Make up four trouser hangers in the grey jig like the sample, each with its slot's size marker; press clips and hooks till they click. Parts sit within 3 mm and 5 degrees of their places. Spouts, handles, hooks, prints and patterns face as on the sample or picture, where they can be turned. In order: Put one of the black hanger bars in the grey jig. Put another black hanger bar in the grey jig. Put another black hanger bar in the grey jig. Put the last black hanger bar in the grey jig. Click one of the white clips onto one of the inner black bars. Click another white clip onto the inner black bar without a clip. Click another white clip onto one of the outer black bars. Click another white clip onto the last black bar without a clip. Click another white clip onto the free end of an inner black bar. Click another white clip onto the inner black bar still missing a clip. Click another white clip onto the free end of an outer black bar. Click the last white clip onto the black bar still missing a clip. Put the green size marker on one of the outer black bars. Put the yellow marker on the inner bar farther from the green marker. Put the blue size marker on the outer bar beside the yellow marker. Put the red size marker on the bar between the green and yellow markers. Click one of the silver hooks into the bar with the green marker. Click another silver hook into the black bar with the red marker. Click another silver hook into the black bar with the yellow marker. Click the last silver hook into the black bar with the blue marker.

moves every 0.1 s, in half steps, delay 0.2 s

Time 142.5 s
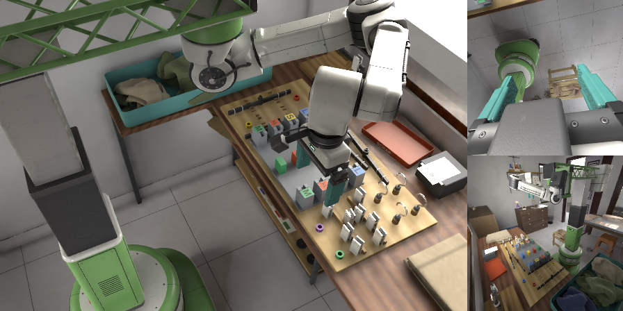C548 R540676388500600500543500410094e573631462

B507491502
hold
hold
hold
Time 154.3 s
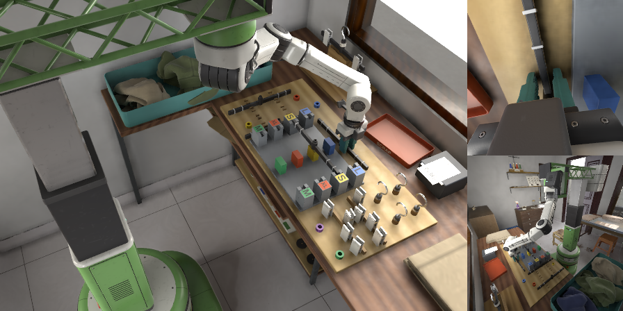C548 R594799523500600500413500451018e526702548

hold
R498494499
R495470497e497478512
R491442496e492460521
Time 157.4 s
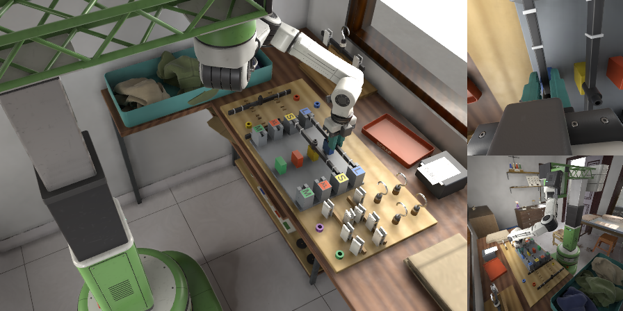C548 R580785514500600500411500455019e517692555

R498468499
R496438503500498500500
R489424514500490500500
R478432532500482500500
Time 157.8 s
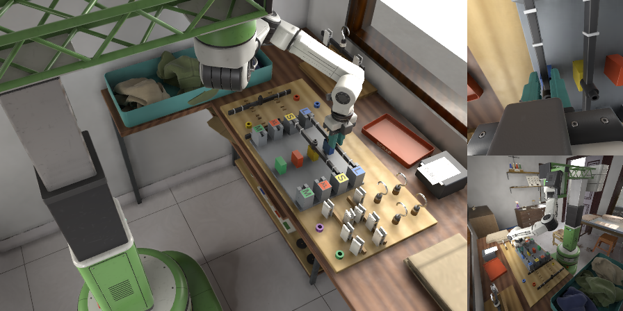C548 R580779514501600500411500455019e516689556

R466462548500472500500e447470519
R459496558499466502500
R456512563500462500500
R454516564500462500511
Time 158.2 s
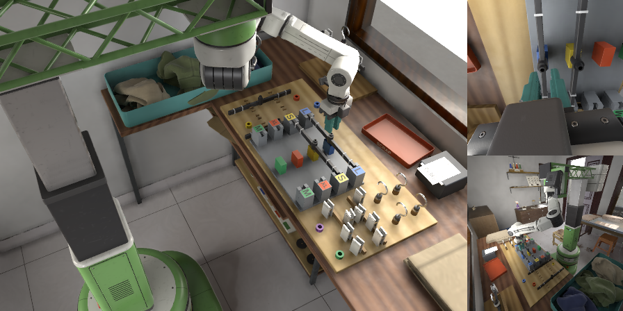C548 R574770523500600500420500440019e506683560

R454516564500462500500
R455516565500462500500e439502502
R455516565500462500500
R454516564500462500500
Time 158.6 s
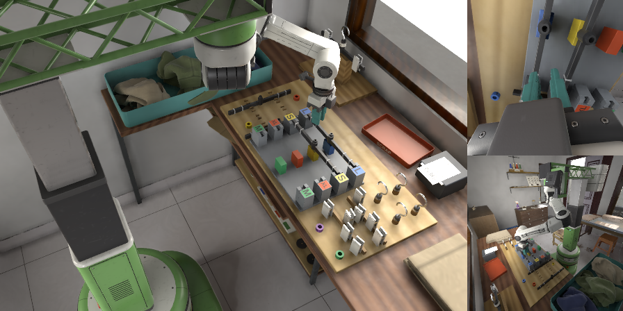C548 R564774536501600500440500420023e491684561

R454516564500462500500
R454516564502462501500
R456516563502462501500
R456516563500462500500e455504492
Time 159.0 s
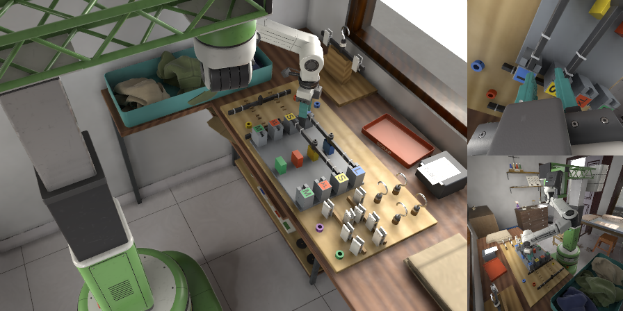C548 R555777550500600500464500407030e479686560

R455514565500462500500e460502492
R454514564500462500500e460506490
R454514562500462500500e463510489
R454514564500462500500e468510489
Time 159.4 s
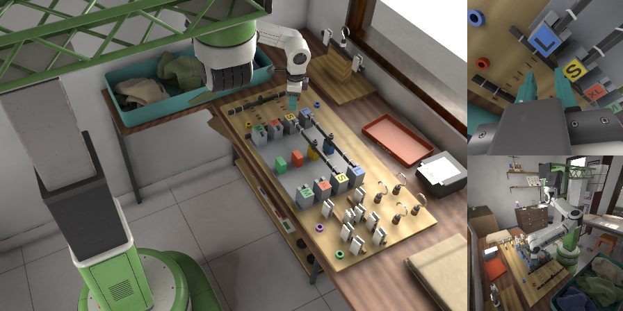C548 R545780563500600500491500400030e470687558

R455516565500462500500e472510489
R456516563500462500500
R454516562502462501500
R454514562502462501500
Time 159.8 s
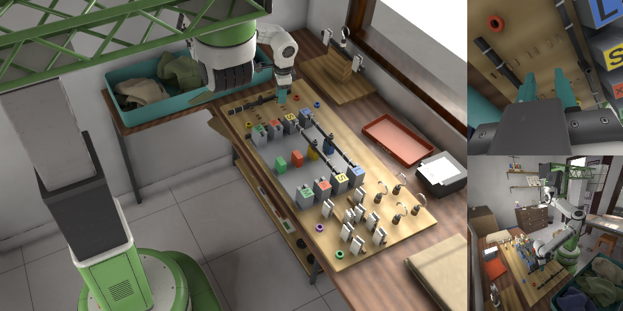C548 R536784577500600500519500402030e464690556

R459514558500466500500
R465512550500472500500
R479506530500482500500
Re499494502
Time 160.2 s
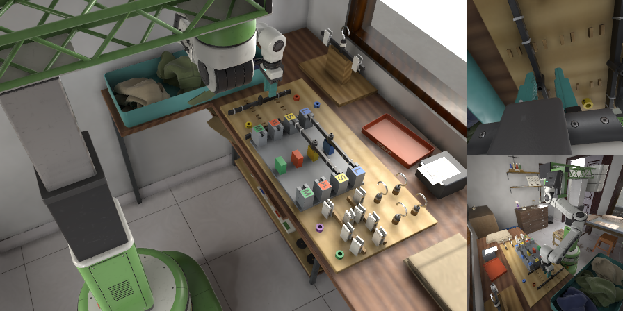C548 R527787589500600500542500409030e461693554

R500500500
hold
hold
R500524500502500501488
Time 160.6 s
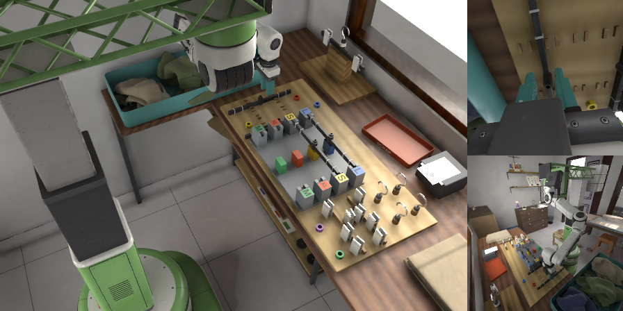C548 R526787590500600500545500411030e461692554

R500550500
R501560498500502500500
R501550498
R498530499
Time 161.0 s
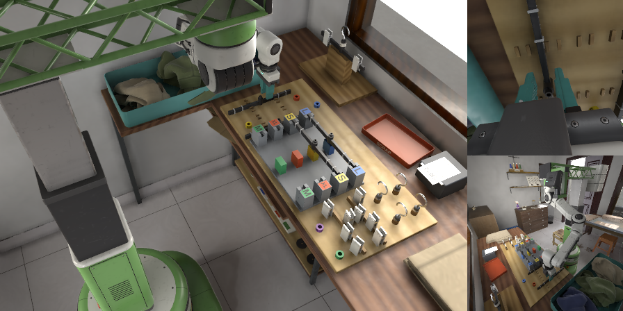C548 R526795590500600500545500411022e464697553

hold
R500500500
R500498500500500500482
hold
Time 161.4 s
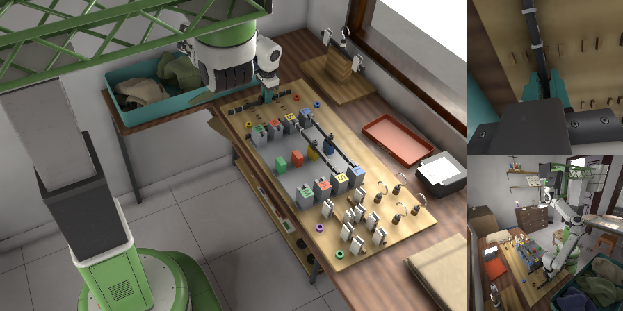C548 R526799590500600500544500410018e465700552

hold
hold
R501494498
R503468493500504500500
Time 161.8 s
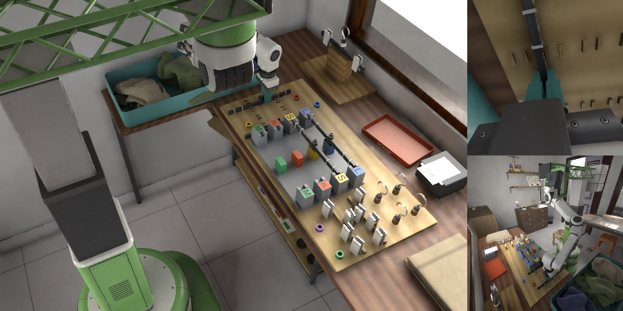C548 R526799590500600500544500410009e465700552

R504440482500508500500e480458510
R512434457500520500500e475450510
R518444435500532500500e479458507
R522454422498538499500e484464506
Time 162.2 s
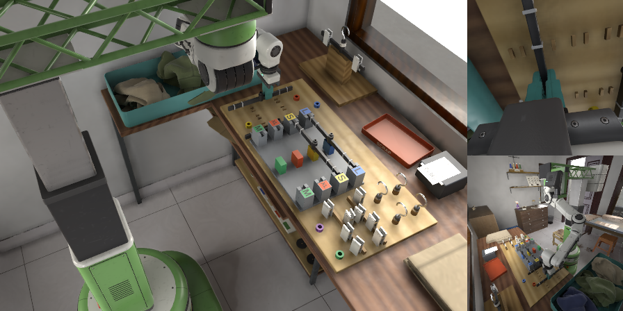C548 R527789586500600501538501408009e461693554

R520458421497540501500e493470505
R521462419499540502500e497474505
R521468419500540500500e501474507
R520474421500540500500
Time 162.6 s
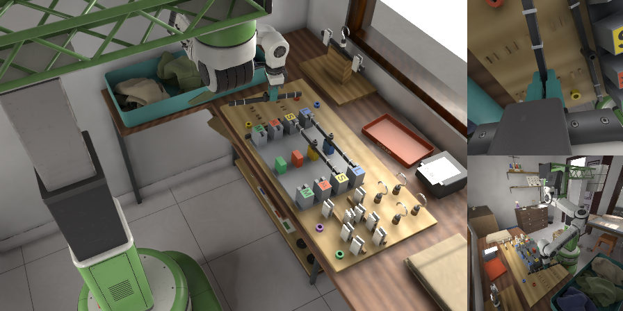C548 R532781570500600500511500401009e459687555

R522480422498540499500
R522482422500540500500
R522484422500540500500
R523484420499538502500
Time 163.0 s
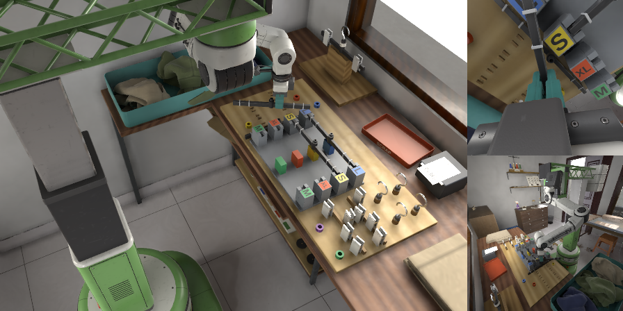C548 R536776553500600501482501402009e461683556

R520484421499538502500
R520486421500540500500e540492513
R520488421498540499500e548494512
R520492421498540499500e553500510
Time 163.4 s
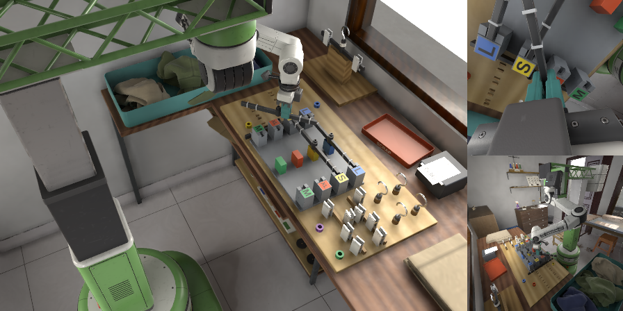C548 R541773537500600501455501411009e468682559

R522496422500540500500
R522506422500538500500
R521516419500538500500
R520522421500540500500
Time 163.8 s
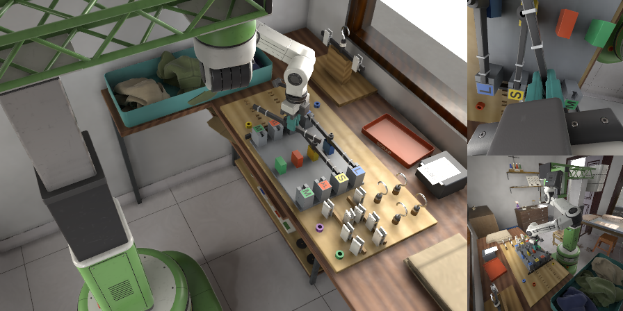C548 R545773520500600500431501427009e480683561

R522524422500540500500
R520522430500536500500
R516520439500530500500
R509512462500518500500
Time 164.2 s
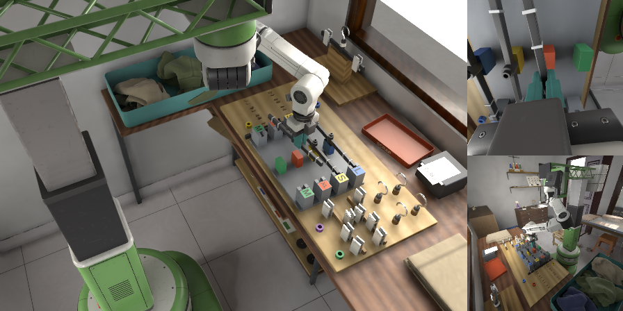C548 R550777504500600500414501449009e496689560

hold
hold
hold
hold
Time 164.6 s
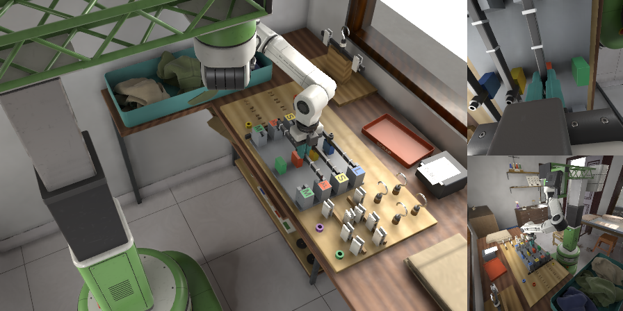C548 R551779500500600500410501456009e501692559

R500506500
R501516498499498502500
R501520498
R500518500
R500516500
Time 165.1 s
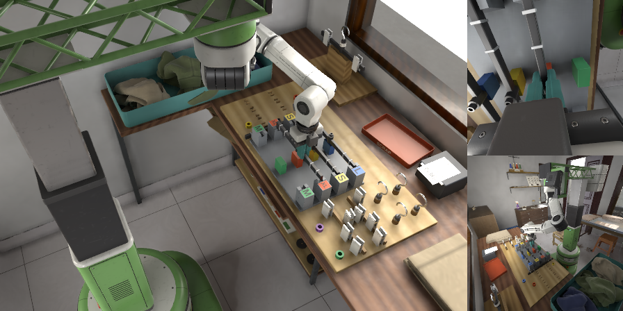C548 R551781500500600500410500456009e501693558

R500516500
hold
hold
hold
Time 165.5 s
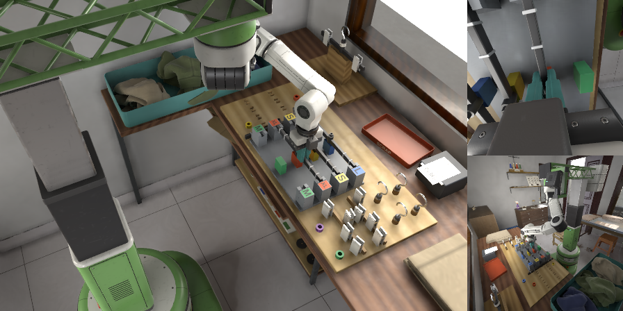C548 R551785499500600500410500456009e501695558

R502500501500498500510
hold
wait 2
R500500500
hold
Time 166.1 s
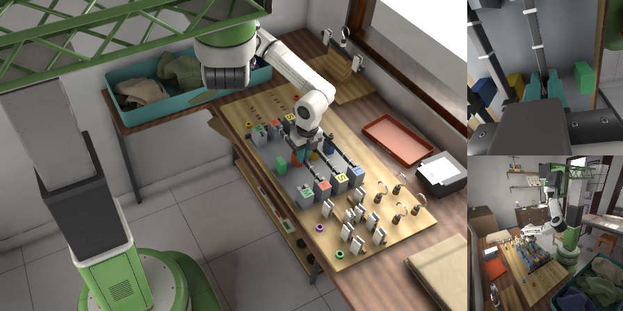C548 R551785500500600500410500456019e501695558

R498482499
R498452499
R497430510500494500500
R495430524499482502500
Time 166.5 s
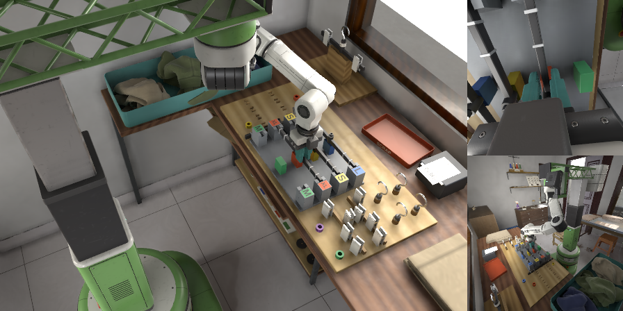C548 R551780500500600500411500455019e501693558

R493450539498472504500
R491478547498466504500e451478510
R489498550496462503500e450490503
R489506550496460503500
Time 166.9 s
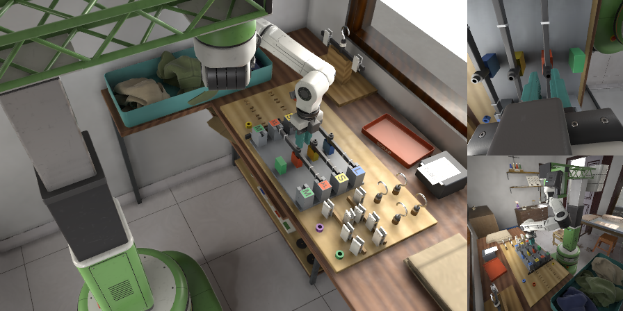C548 R550770507498600499420498440019e493686561

R491508551496462503497
R491508551496462503500
R491508551496462503500
R489506550496462503500
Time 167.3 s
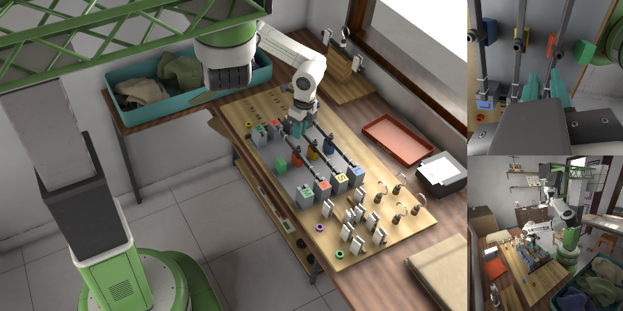C548 R548771517497600495440494420019e483686560

R490506548496462503500
R492506549497460501500
R491508551497460501500
R491508551497462501500
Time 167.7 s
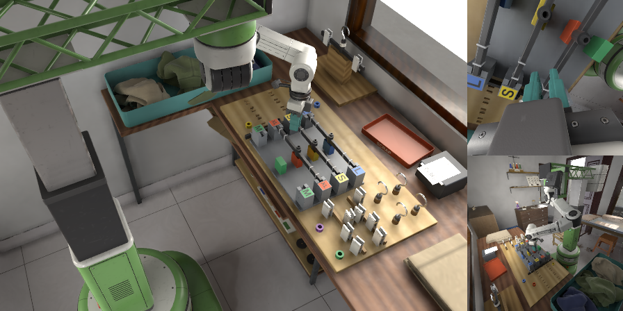C548 R546773528497600492464491407016e474687559

R491506551497462501500
R492506549496462500500
R492506549496462500500e475502492
R491508551496462500500
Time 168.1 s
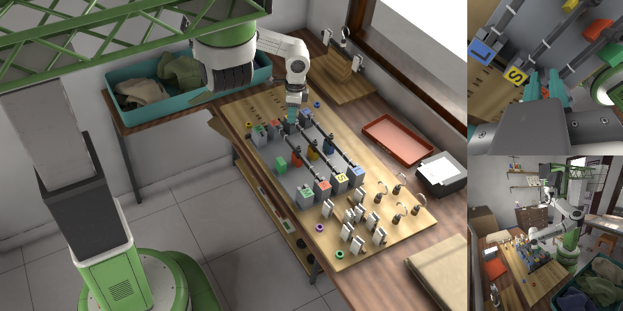C548 R544774539499599489492489401016e467689557

R491508551496462500500
R491508551496462500500
R493510552496462498500
R494518550496462498500
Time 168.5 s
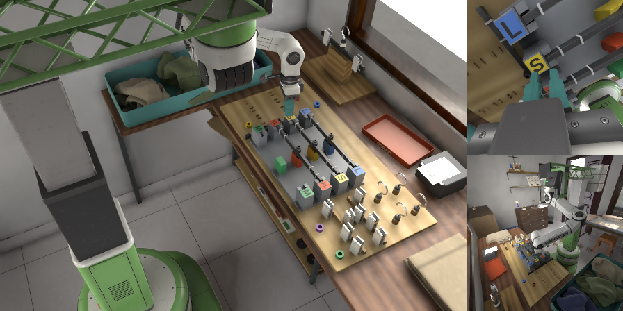C548 R542776549503599485519485403016e463691555

R494532544498466499500
R496546531498476499500
R496544518498486499500
R498524508
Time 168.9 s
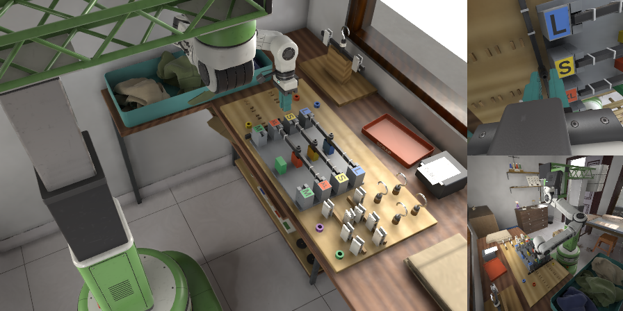C548 R541783558507598484541483411016e461696552

R499506502
hold
hold
hold
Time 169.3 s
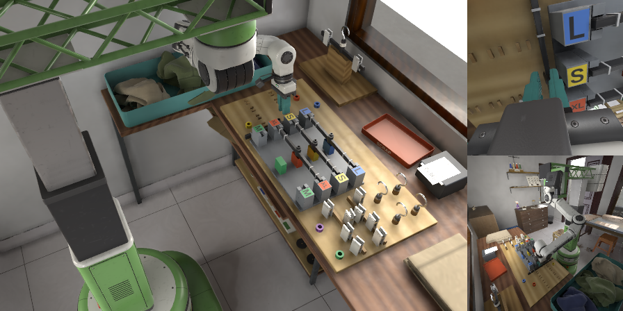C548 R541786559508598484543482412016e461699551

hold
R503526495e509508500
R504550491
R505552489
R503536493
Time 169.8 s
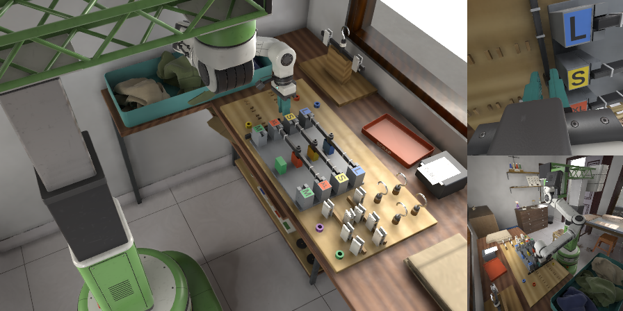C548 R541791558508598484543482412016e462701551

R502528496
R502526496
R501516498
hold
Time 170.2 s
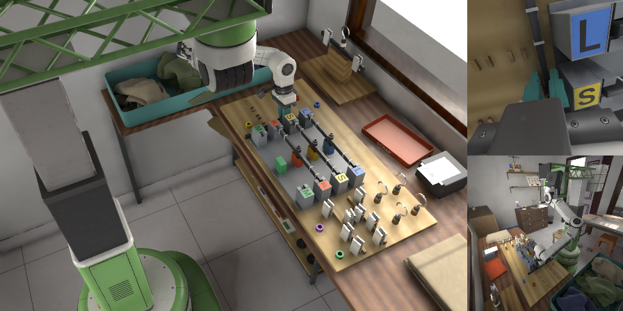C548 R542798557508598484543482412016e464705550

hold
R501498498502500501484
hold
hold
hold
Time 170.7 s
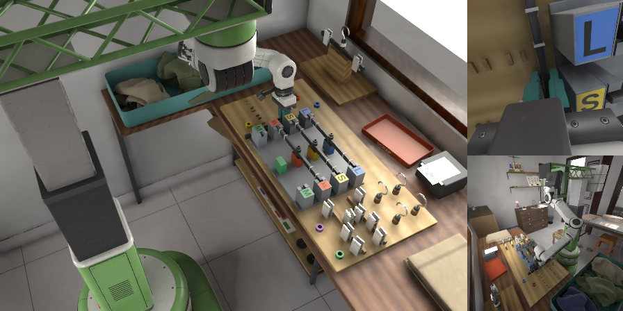C548 R542798557508599485543483411016e465705550

hold
hold
R500496500
R500466500
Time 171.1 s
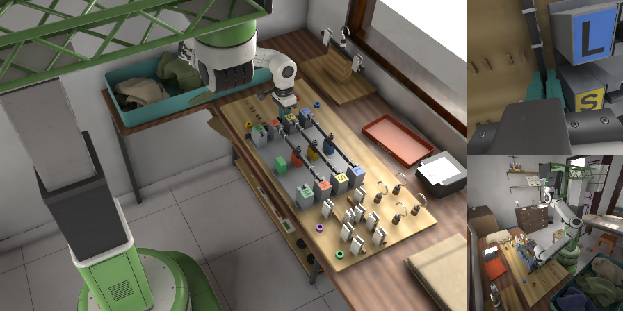C548 R542798557507599485543483411009e465705550

R500432500
R498404499500502500500e476442517
R498396495500504500500e480436519
R497414479500516500500
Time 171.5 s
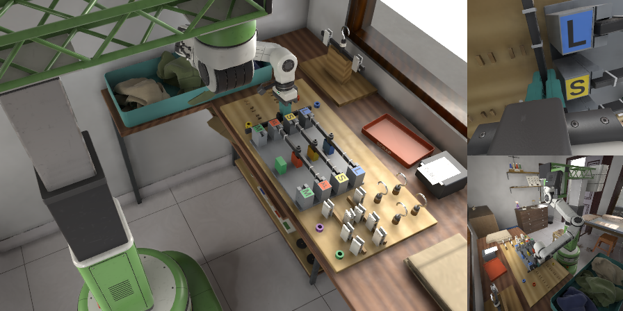C548 R542787557508599485543483411009e462699552

R495444455502530501500
R494472444504538502500
R495488442504540502500
R494496444504540502500
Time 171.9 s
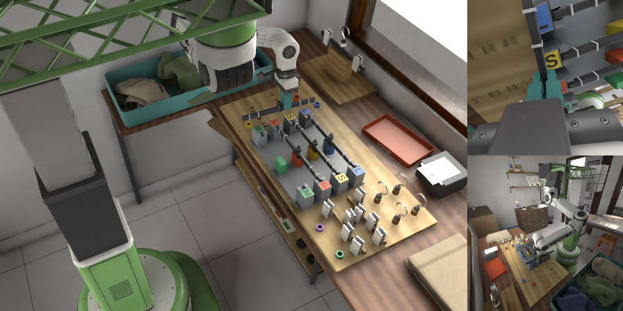C548 R541773549505599486526485405009e460690554

R494496444504540502500
R494496444504540500500e514486509
R495496442504540500500e520486510
R495496442503540499500e520488510
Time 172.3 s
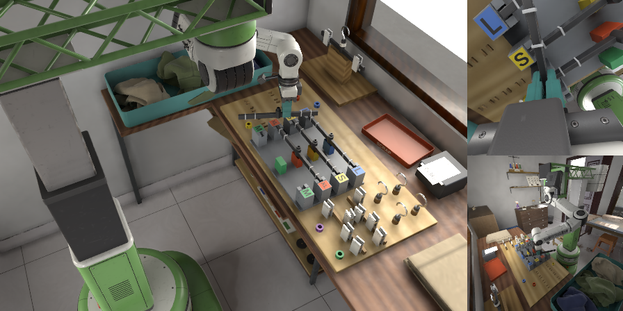C548 R540773538500599488498488401009e462688556

R494496444503540499500
R494496444504538500500
R496496445504538500500
R496498445503540499500
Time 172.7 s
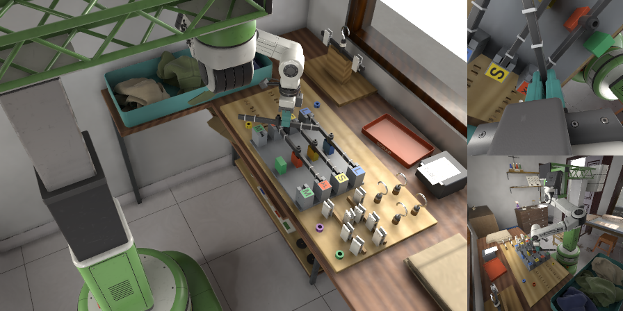C548 R538772526498600492470491405009e467686557

R496498445503540499500
R496498443504540497500
R496502443504540497500
R494508444504538497500
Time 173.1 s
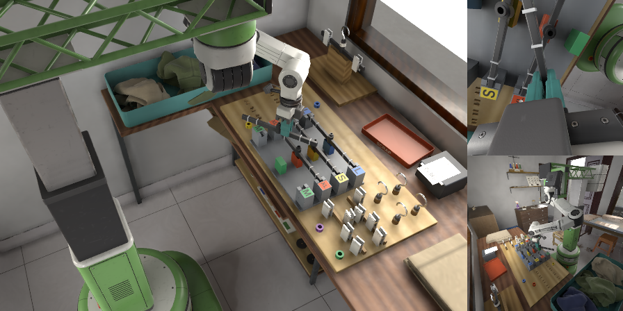C548 R538772514497600495444494417009e474686559

R496512443504538497500
R496518443504540497500
R496522443502540496500
R495524446502538496500
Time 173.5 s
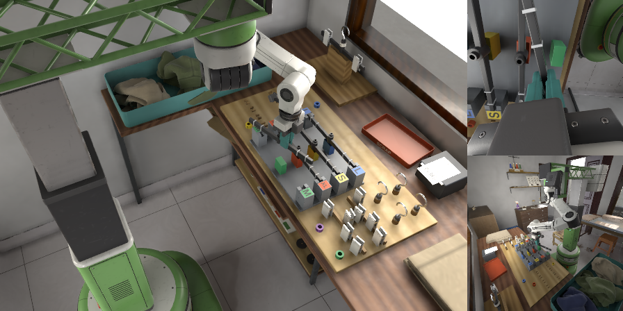C548 R537774502498600498423498437009e484689560

R497522452502534496500
R499512471501520498500
R499504488
hold
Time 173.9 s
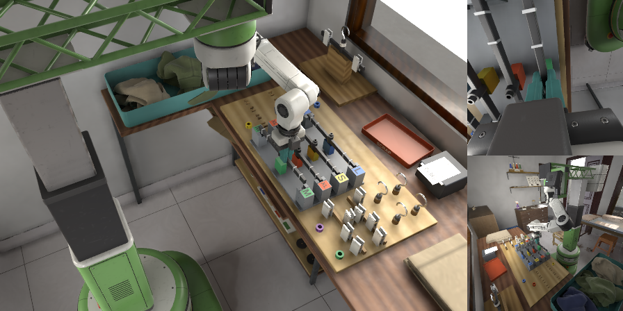C548 R536779493500600500410500456009e493694559

R500500500500500500500
hold
R500504500
R503512499
R503518499
R501518498
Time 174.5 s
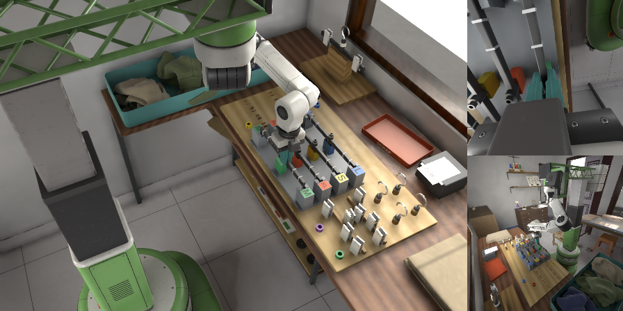C548 R536779493500600499410500456009e493694558

R500518500
R500516500
R500512500
hold
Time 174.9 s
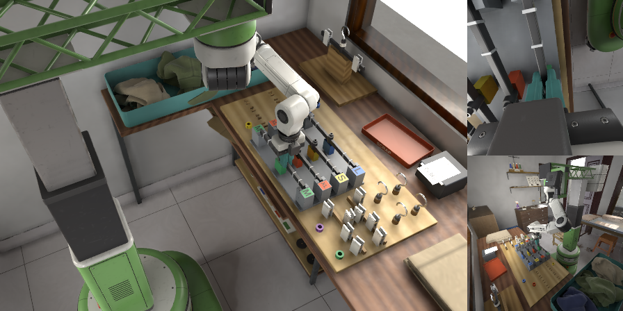C548 R536783493500600499410500456009e493697558

hold
R500500500
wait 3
R500500500500500500510
hold
hold
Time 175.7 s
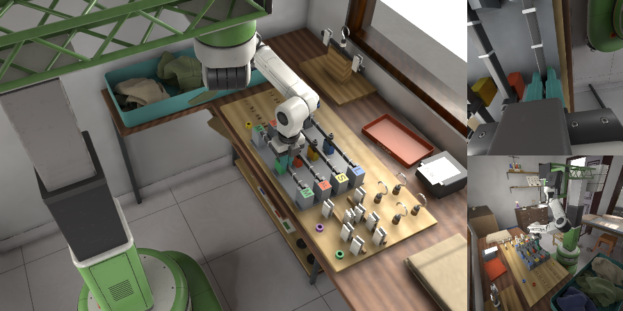C548 R537784492500600500410500456009e493697558

hold
hold
hold
R501488498
R502464496
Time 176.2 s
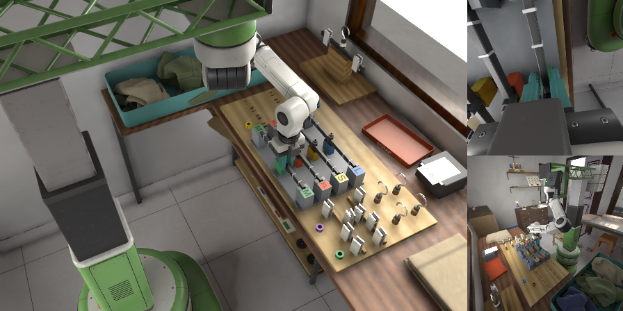C548 R537784493500600500410500456019e493697558

R512452484503498499500
R534464457
R553484432500496500515
R562500421499494502500
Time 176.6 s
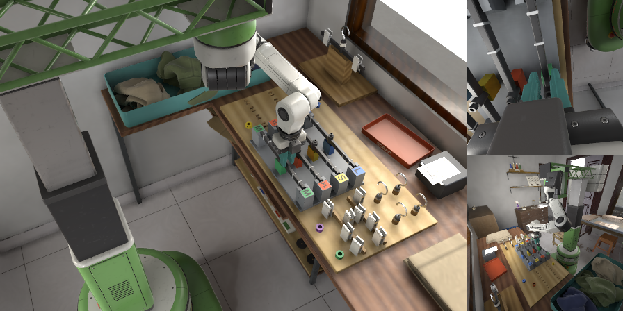C548 R538777490501600501410501455019e499697557

R563506419500494500500
R563510419500496500500
R563512419500496500500
R563512419500494500500
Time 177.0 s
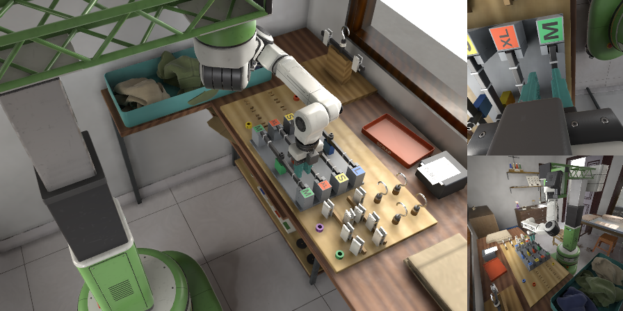C548 R551777474500600500412500452031e519709547

R558510426
R547508438499496497500
R532506456
R516504477
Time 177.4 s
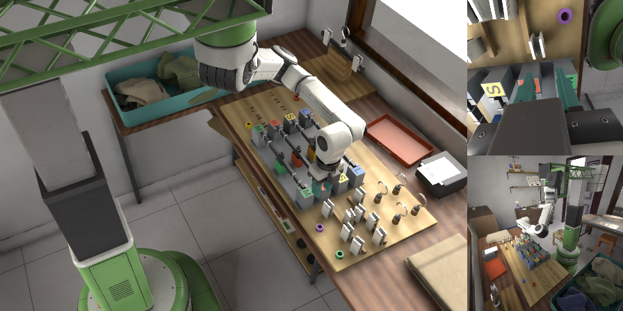C548 R564780458499600500414500450034e534718534

R505502494500500500500
hold
hold
R499520502500500500494
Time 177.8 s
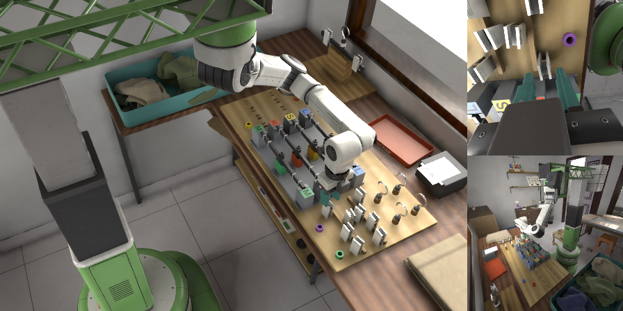C548 R567781454500600500414500449034e537719531

R501542503
R500550500
R501542498
R500524500
